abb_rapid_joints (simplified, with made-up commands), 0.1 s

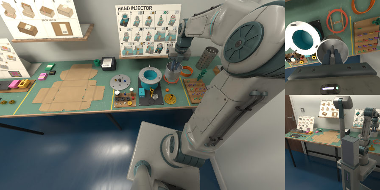R joints -2 13 12 103 -3 65 4, 503 93 210, 0 0 -100, 18 -98 0, 13. Torso joints 464. Base. Camera -10 168 635, 51 14 -85, 26 -97 0
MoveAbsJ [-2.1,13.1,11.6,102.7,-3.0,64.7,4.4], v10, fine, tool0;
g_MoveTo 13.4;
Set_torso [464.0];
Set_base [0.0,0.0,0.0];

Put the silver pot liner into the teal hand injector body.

MoveAbsJ [-7.7,14.9,14.0,98.2,-4.0,67.6,11.3], v400, fine, tool0;
g_MoveTo 7.4;
